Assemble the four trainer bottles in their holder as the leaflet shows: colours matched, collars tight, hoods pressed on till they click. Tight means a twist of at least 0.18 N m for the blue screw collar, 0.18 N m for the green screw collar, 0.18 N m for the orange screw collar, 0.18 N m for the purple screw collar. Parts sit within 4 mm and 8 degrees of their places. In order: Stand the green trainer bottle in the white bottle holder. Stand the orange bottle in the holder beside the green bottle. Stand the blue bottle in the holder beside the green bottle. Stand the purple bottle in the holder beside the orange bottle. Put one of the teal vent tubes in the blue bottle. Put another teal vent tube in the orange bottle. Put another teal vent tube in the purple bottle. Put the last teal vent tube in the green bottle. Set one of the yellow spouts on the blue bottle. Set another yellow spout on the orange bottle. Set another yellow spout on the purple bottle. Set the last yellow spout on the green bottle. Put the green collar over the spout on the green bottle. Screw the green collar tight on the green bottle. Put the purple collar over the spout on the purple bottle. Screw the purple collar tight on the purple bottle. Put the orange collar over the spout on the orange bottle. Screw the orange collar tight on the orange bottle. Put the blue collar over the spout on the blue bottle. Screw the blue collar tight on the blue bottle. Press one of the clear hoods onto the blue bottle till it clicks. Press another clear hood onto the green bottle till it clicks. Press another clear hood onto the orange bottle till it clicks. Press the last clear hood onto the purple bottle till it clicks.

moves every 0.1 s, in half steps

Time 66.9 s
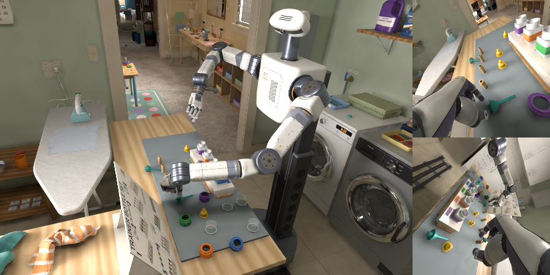C530 R487662581467594493518499402016t515525624i515569626m507544574r490540566l479539559e526594680 L477697469512599509560500420010t515471624i515436625m506456575r490460566l478461559e562644457

R445486594508500469500
R442484600507500467500
R441486603507500467500
R445486594507498469500
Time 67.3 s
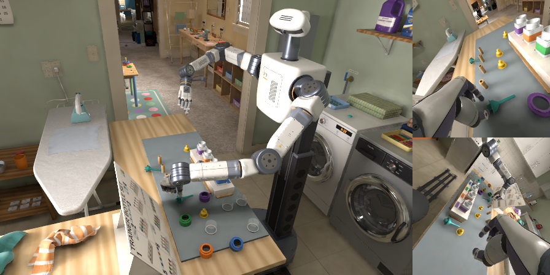C530 R476659601488599498518500402016t515525624i515569626m507544574r490540566l479539559e530594682 L477697469512599509560500420010t515471624i515436625m506456575r490460566l478461559e562644457

R453490579505498475500
R471494549505500484500
R488498520
R499500503
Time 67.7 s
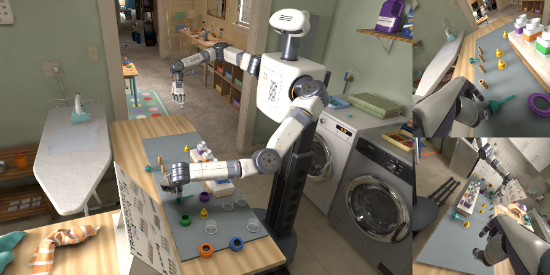C530 R470658612500600500518500402016t515525624i515569626m507544574r490540566l479539559e528593681 L476697469512599509560500420010t515471624i515436625m506456575r490460566l478461559e562644457

hold
hold
L498518501
L498536501
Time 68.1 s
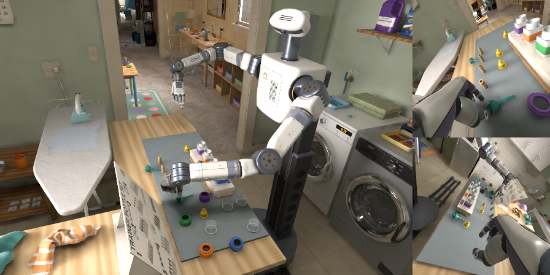C530 R470658612500600500518500402016t515525624i515569626m507544574r490540566l479539559e527593681 L476698469512599509560500420010t515471624i515436625m506456575r490460566l478461559e562644457

L500544500
L500536500
L504522503
L507510505
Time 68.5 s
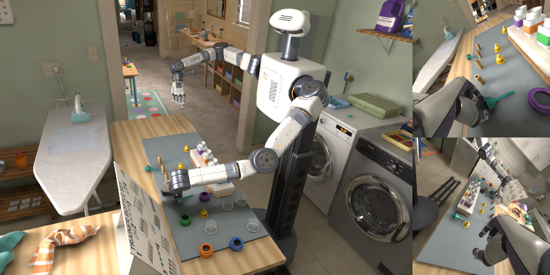C530 R470658612500600500518500402016t515525624i515569626m507544574r490540566l479539559e527593681 L477705469512599509560500420010t515471624i515436625m506456575r490460566l478461559e560645459

hold
L500500500t500494500i500504500
L496498497
Lt500495500i500504500
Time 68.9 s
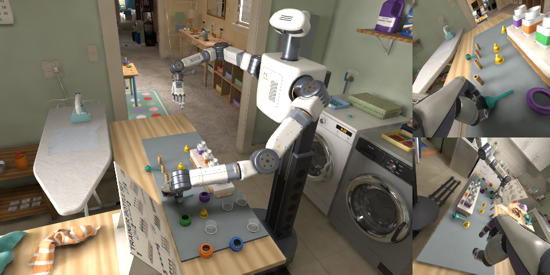C530 R470658612500600500518500402016t515525624i515569626m507544574r490540566l479539559e527593681 L477705469512599509560500420005t515468625i515438625m506456575r490460566l478461559e561646459

hold
Lt500495498i501505498m500500499r500500499
L500500500t501490497i502510497m500500497r500500497l501499498
Lt501486495i502514495
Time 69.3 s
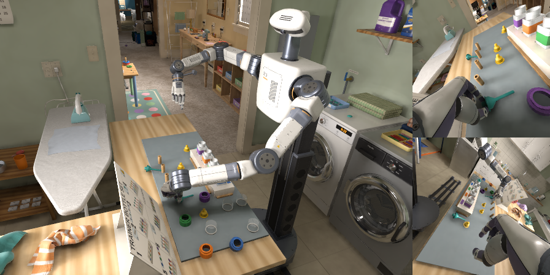C530 R470658612500600500518500402016t515525624i515569626m507544574r490540566l479539559e527593681 L477705469512599509560500420003t515466624i516440625m506456573r490460565l479461559e561646459

Lm500500497r500500497l501500497
L501482502499500503500m500500497r500500497l500500498
L504452507497500504500m500500497r500500497l500500498
L512432519493500508500t502487496m500500497r500500497l500500498
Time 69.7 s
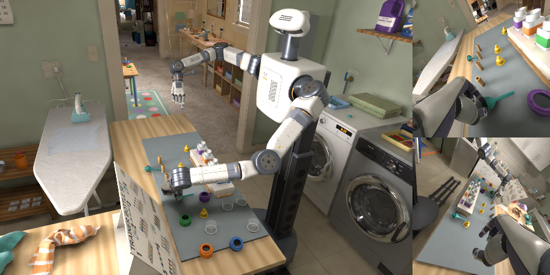C530 R470658612500600500518500402016t515525624i515569626m507544574r490540566l479539559e527593681 L477702470511599508560500420002t515465624i516440625m506456570r490460561l479460556e563646458

L520430539486498516500m500500497r500500497l501499498
L531438556481498524500
L539442574475498531500m500500497r500499498l500499498
L544446585472498537500
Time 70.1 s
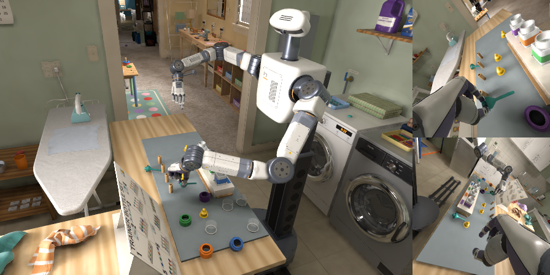C530 R470658612500600500518500402016t515525624i515569626m507544574r490540566l479539559e527593681 L482688479496600495561499421002t515465624i516440625m507456566r490460559l479459553e576651452

L550448596469500541500m500500497r500499498l500500498
L553446601468500542500
L550446600468498542500
L550448600466498543500m500499499r499499499l500499499
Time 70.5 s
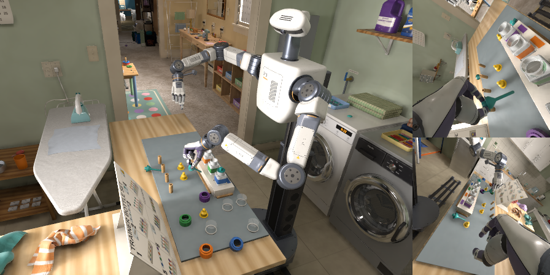C530 R470658612500600500518500402016t515525624i515569626m507544574r490540566l479539559e527593681 L491678498468591473562499422002t515465624i516440625m507456564r490459557l479459551e587658452

L549450598466498543500
L548450597466498543500
L547448595465498541500
L548450597465498541500
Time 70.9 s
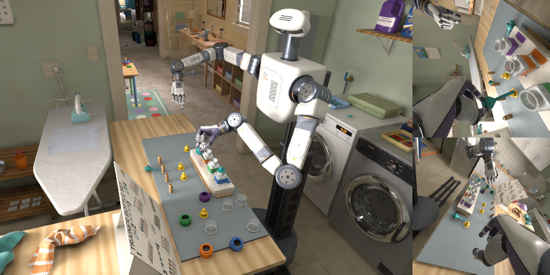C530 R470658612500600500518500402016t515525624i515569626m507544574r490540566l479539559e527593681 L501667517444569454563500423003t515465624i516440625m507455563r490458556l478458551e589666463

L547452595465496541500
L546456593465496541500
L538486573472498533500
L524524546481498524500
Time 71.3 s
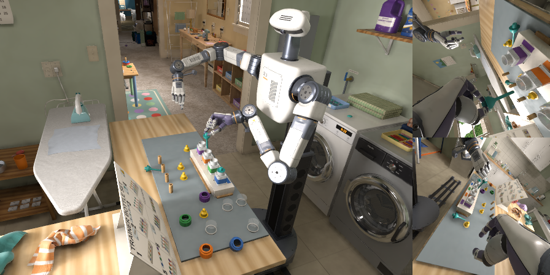C530 R470658613500600500518500402016t515525624i515569626m507544574r490540566l479539559e527593681 L509658534430540441565500424003t515465624i516440625m507455563r490458556l478458551e588672478

L510536520
L503520505496500505500
hold
hold
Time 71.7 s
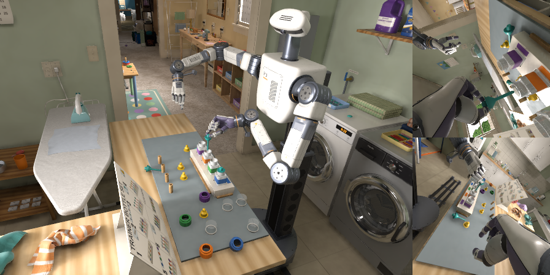C530 R470658612500600501518500402016t515525624i515569626m507544574r490540566l479539559e527593681 L511662537429534438565500424003t515465624i516440625m507455563r490458556l478458551e591673479

hold
hold
hold
L501508497504500498500
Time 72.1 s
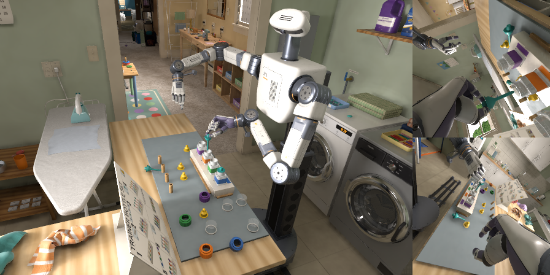C530 R470658612500600500518500402016t515525624i515569626m507544574r490540566l479539559e527593681 L511662537429534439565500424003t515465624i516440625m507455563r490458556l478458551e591673479

L501516497
L499532498504500498500
L500546500
L500558500
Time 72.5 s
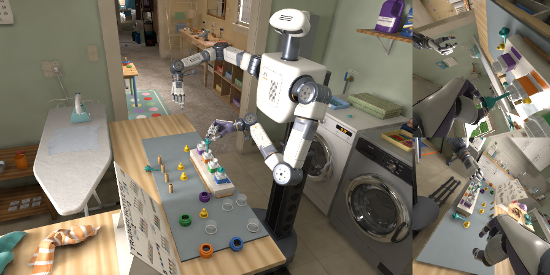C530 R470658612500600500518500402016t515525624i515569626m507544574r490540566l479539559e527593681 L511669537429536439565501424003t515465624i516440625m507455563r490458556l478458551e594674477

L500562500e519502488
L500556500e513500491
L500546500e512500494
L500534500e510500497
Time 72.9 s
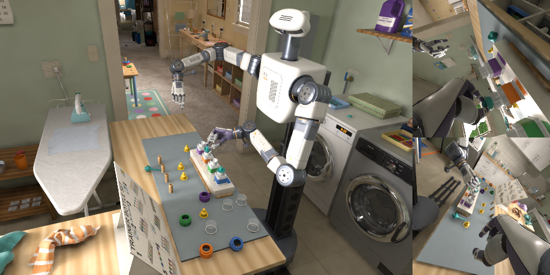C530 R470658612500600500518500402016t515525624i515569626m507544574r490540566l479539559e527593681 L510680537429536439565501424003t515465624i516440625m507455563r490458556l478458551e597674476

L501526502e507500496
hold
L500504500
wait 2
Lt501493498i501506498r500499500
L500498500t501500500i500501500r500500499
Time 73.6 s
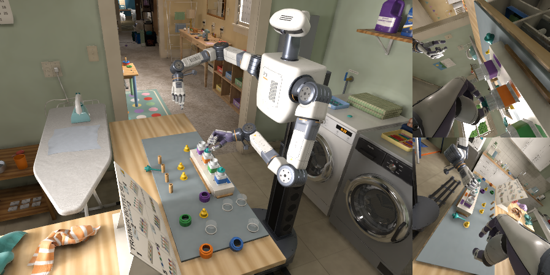C530 R470658612500600500518500402016t515525624i515569626m507544574r490540566l479539559e527593681 L511682537429536439565501424003t515466624i516440625m507455563r490458556l478458551e598674475

Lt500502500i500498500r500501500
L501494502t500504500i500496500r500501500
L509478513502500499500t500507500i500493500m500500502r500501502l500501501
L518462531504502495500t500507500m500499504r500499504l501502505
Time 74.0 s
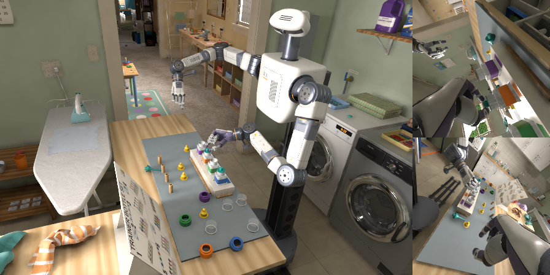C530 R470658612500600501518500402016t515525624i515569626m507544574r490540566l479539559e527593681 L511681537429536439565501424010t515470624i516435625m507455563r490459556l478459551e598674476

L513466556513504482500m500501504r500501505l500501504
L500480579523508470500t500498500i499500500m500502509r500501508l501501507
L486500586528510463500t500492499i500505499
L476514584530512462500t500497500i500503500r500500504e456502566
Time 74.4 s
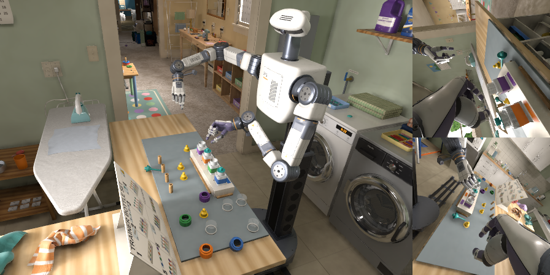C530 R470658612500600501518500402016t515525624i515569626m507544574r490540566l479539559e527593681 L512677552435556449562500421011t515471624i515433625m507457572r490460565l479461558e593676489

L473520582531512459500t500497499i500504499e451496562
L473520582531512459500t500502500i500498500e449490558
L475520583530512457500t500496499i500504499e432478542
L475524581528512458500t500491498i501509498m500500497r500500497l500500497e413464519
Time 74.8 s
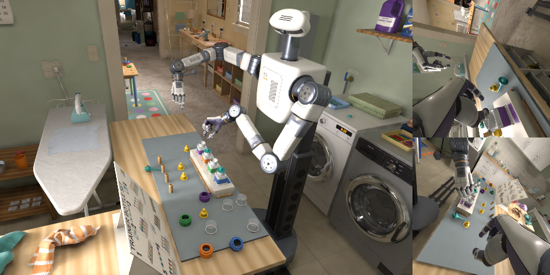C530 R470658612500600501518501402016t515525624i515569626m507544574r490540566l479539559e527593681 L508682569451581467555500417008t515469623i515435625m507457574r490460566l479461559e582674500

L474538575526510459500t501488497i502512497e407456499
L475554565524508465500t500505501i500496501m499500501r500500501l500500501e420456490
L485562540516506478500r500500502l500500502e443464478
L493558517508502489500e463472472
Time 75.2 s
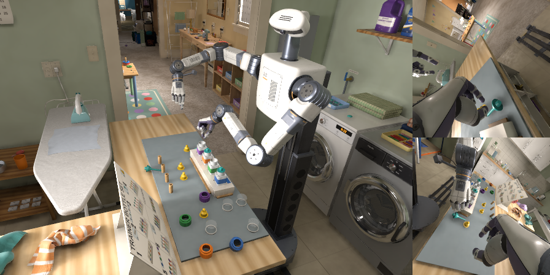C530 R470658612500600501518501402016t515525624i515569626m507544574r490540566l479539559e527593681 L504692583470594482550500413005t515467623i516438624m506457573r490460565l479461559e566666499

L501540502i499497501r500500501l500500501e482486478
L502518499502500499500
hold
hold
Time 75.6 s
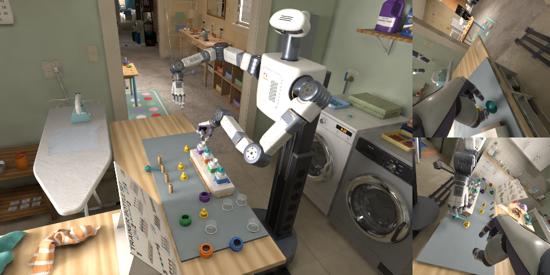C530 R470658612500600501518500402016t515525624i515569626m507544574r490540566l479539559e527594681 L504697583472595484550500413010t515471624i515435625m506457574r490460566l478461560e564664497

hold
hold
L501518502499500503500e495494491
L502536504e489490488
L501544502e485486483
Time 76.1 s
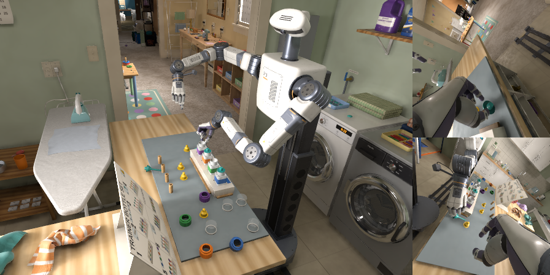C530 R470658612500600500518500402016t515525624i515569626m507544574r490540566l479539559e527593681 L504701584471594483550500413010t515471624i515435625m506457574r490460566l478461560e563663496

L500536500e484486486
L494522497e487488489
L490510494
hold
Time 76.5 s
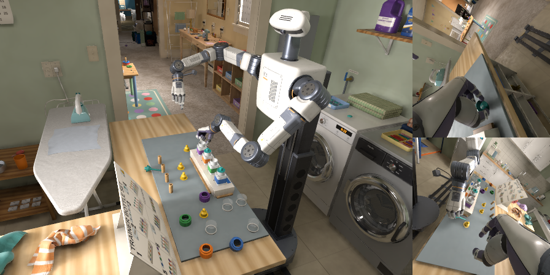C530 R470658612500600501518500402016t515525624i515569626m507544574r490540566l479539559e527593681 L503706583471594483550500413010t515471624i515435625m506457574r490460566l478461560e560661494

L503500501t500496501i500505500
hold
L504500503t499500500i500501500
Lt500493498i501507498m500500499r500500499l500500499
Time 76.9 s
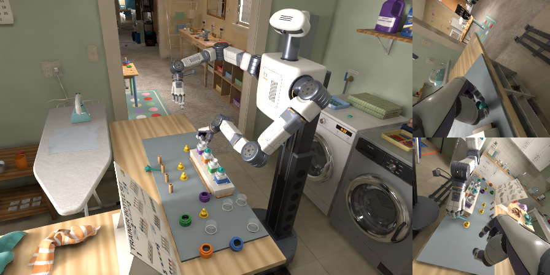C530 R470658612500600500518500402016t515525624i515569626m507544574r490540566l479539559e527593681 L504706583471594483550500413006t515468625i515439626m506457574r490460566l478461560e560661494

Lt501488496i502512496m500500497r500500497l501500497
Lt501485495i502515495
Lm500500497r500500497l501499497
Lm500500497r500500497l501500498
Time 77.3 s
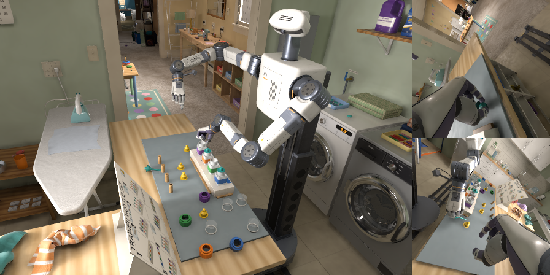C530 R470658612500600500518500402016t515525624i515569626m507544574r490540566l479539559e527593681 L504706583471594483550500413002t515466624i516441625m506457571r490460563l479460557e560661494

L500482500m500500497r500500497l500500498
L500450500m500500497r500500497l500500498e480482492
L500416500e456458485
L500396500t501491498i501509497m500500497r500499497l500499498e444444484
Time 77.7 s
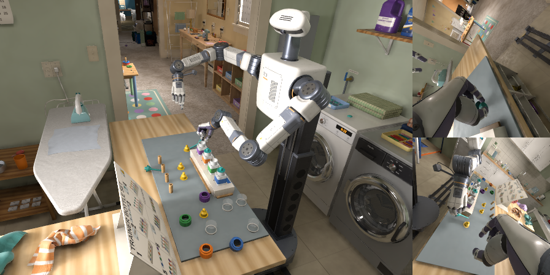C530 R470658612500600500518500402016t515525624i515569626m507544574r490540566l479539559e527593681 L504697583470594483550500413002t515466624i516441625m506456568r490460560l479460554e556657492

L498388496503500496500t501493498i501508498m500500497l500499498e434426478
L496386488509498486500t501491498i501509498l500499498e428406465
L493400474516496474500t502489497i502511497m500499497r500499499e437398449
L492424463523494461500t501488497i502512496l500499499e469430444
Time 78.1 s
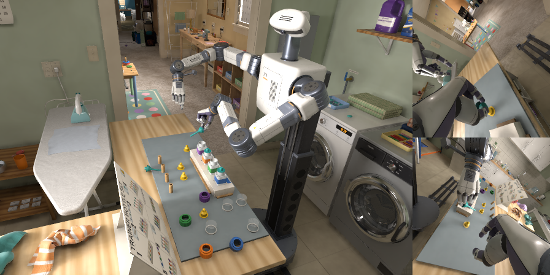C530 R470658613500600500518500402016t515525624i515569626m507544574r490540566l479539559e527594681 L504675581478597488551501414003t515466624i516441626m506456564r490459557l478459552e543640486

L489450456530492453500t501486496i502513495r499499499e499470446
L488468455533492451500r499499499
L487476453533492451500
L489480454531494452500t501489496i502511496r500498499
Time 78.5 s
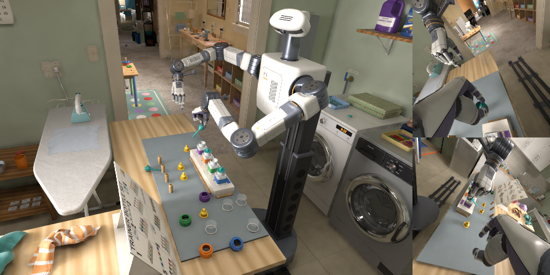C530 R470658612500600500518500402016t515525624i515569626m507544574r490540566l479539559e527593681 L503667573511599509556501417003t515466624i516441625m506455563r490458556l478458551e545637476

L489482454534492453500t501493498i501507498
L490484455534492453500t501494498i501506498r500499500
L492486455534492453500i501505498m500500501r500500501
L492484455535494455500t501493498i501507498
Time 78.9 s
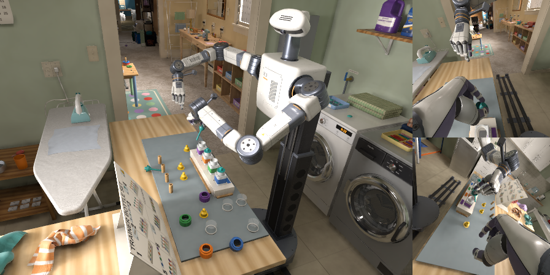C530 R470658612500600500518500402016t515525624i515569626m507544574r490540566l479539559e528593681 L502663565541586532560501420004t515467624i516441625m506455563r490457556l478458551e550641471

L492486455535494455500t500494498i501506498
L493486456535494455500m500500501l501501501
L493496461531494459500t500495499r500501501
L496516471525494469500t501494499i501507498
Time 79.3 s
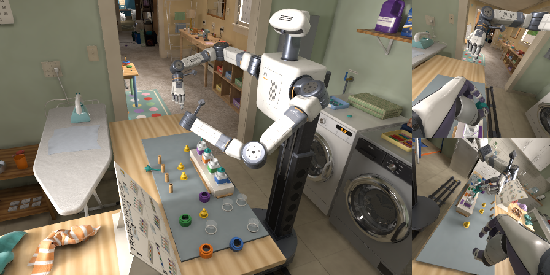C530 R470658612500600500518500402016t515525624i515569626m507544574r490540566l479539559e527593681 L501659557561560552564501423004t515467624i516440625m506455564r490457557l479459552e554647470

L498522483515496481500i501506499
L500514491507498492500m500500501
L499502498
Li500507498
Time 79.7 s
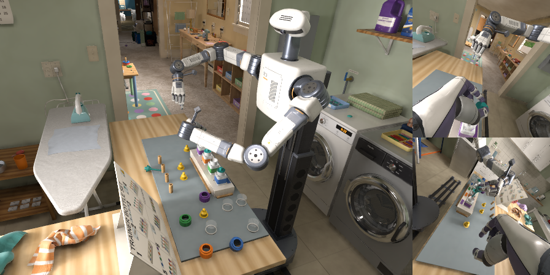C530 R470658612500600500518500402016t515525624i515569626m507544574r490540566l479539559e527593681 L501662555565550557566501425004t515466624i516440626m506455565r490458558l479459552e557649471

hold
hold
L500502500504500503500
L500506500505500506500
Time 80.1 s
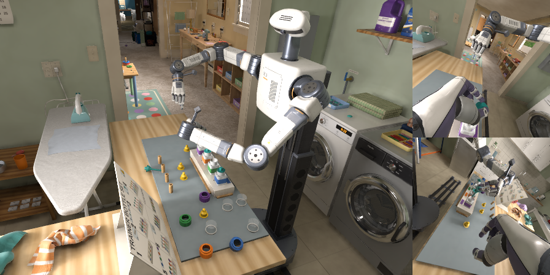C530 R470658612500600500518500402016t515525624i515569626m507544574r490540566l479539559e527593681 L501662555565550557566501425004t515466624i516440626m506455565r490458558l479459552e557650471

L500508500506500508500
L500506500506500508500
L500506500507500510500
L500510500506500508500
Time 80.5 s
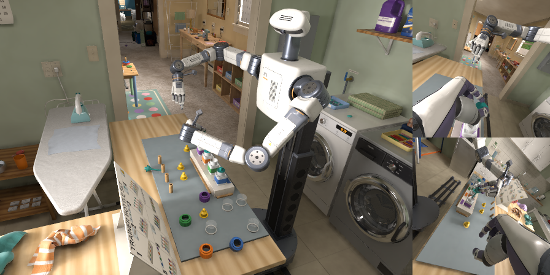C530 R470658612500600500518500402016t515525624i515569626m507544574r490540566l479539559e527593681 L501663555562551560565509425004t515466624i516440626m506455565r490458558l479459552e558652471

L502524499505500504500
L502542499
L500556500
L500562500
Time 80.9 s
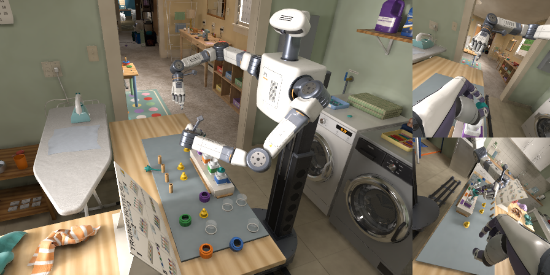C530 R470658612500600500518500402016t515525624i515569626m507544574r490540566l479539559e527593681 L501671555561551561565512425004t515466624i516440626m506455565r490458558l479459552e560654473

L500556500t499495498
L500546500
L500532500
L500524500
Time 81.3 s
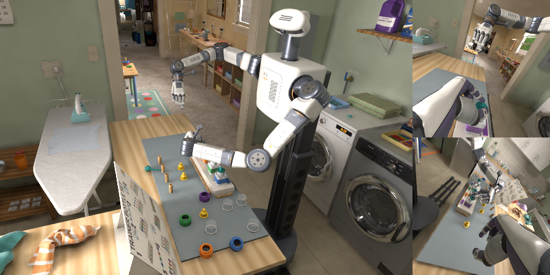C530 R470658612500600500518500402016t515525624i515569626m507544574r490540566l479539559e527593681 L501680555561551561565512425004t514467624i516441626m506455565r490458558l479459552e561657476

L500512500t501493499i501507498
Li501506498
Lt501490498i501507498m500500499
Lt501489497i501509497r500499499l500499499
Lt501488496i501510496m500500498
Lt502486495i502512495
